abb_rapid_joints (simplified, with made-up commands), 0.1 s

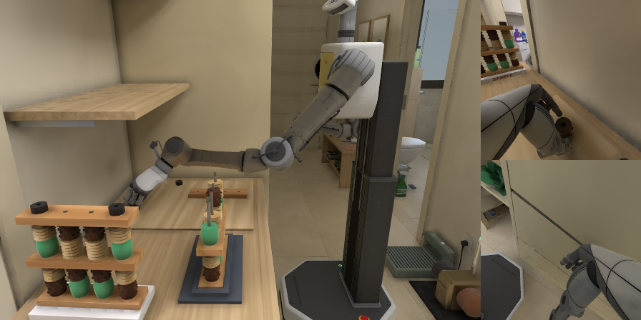R joints -34 17 -26 140 -3 -88 20, 223 -246 842, -38 0 -93, 93 2 -38, 104, tips 9 -10 133, 25 112 135, 7 113 135, -11 113 131. L joints 38 20 -19 60 -6 -60 105, 833 357 926, 49 -23 -84, -39 -92 3, 29, tips 13 -19 134, 16 -82 135, 7 -47 80, -11 -43 71. Torso joints 857. Base. Camera 446 1360 1400, 2 -95 -31, -100 -2 -1
T_ROB_R: MoveAbsJ [-34.0,16.9,-25.7,140.0,-3.2,-88.4,19.9], v10, fine, tool0;
T_ROB_R: g_MoveTo 103.7;
T_ROB_R: Set_thumb [8.8,-10.0,133.1];
T_ROB_R: Set_index [24.9,112.3,134.9];
T_ROB_R: Set_middle [6.5,112.7,135.3];
T_ROB_R: Set_ring [-11.4,113.1,131.3];
T_ROB_L: MoveAbsJ [37.5,20.3,-19.0,59.5,-6.4,-59.9,104.6], v10, fine, tool0;
T_ROB_L: g_MoveTo 28.9;
T_ROB_L: Set_thumb [13.5,-19.4,133.9];
T_ROB_L: Set_index [15.9,-82.0,134.9];
T_ROB_L: Set_middle [6.6,-47.1,79.8];
T_ROB_L: Set_ring [-10.8,-43.2,71.1];
Set_torso [857.5];
Set_base [0.0,0.0,0.0];

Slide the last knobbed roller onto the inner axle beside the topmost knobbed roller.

T_ROB_R: Set_index [24.9,112.2,134.9];
T_ROB_R: Set_middle [6.5,112.7,135.4];
T_ROB_R: Set_ring [-11.4,113.0,131.4];
T_ROB_L: g_MoveTo 22.6;
T_ROB_L: Set_thumb [14.5,-25.4,133.9];
T_ROB_L: Set_index [15.9,-78.0,134.9];
T_ROB_L: Set_middle [6.3,-47.2,79.1];
T_ROB_L: Set_ring [-10.8,-43.7,70.5];
Set_base [0.0,0.1,0.0];
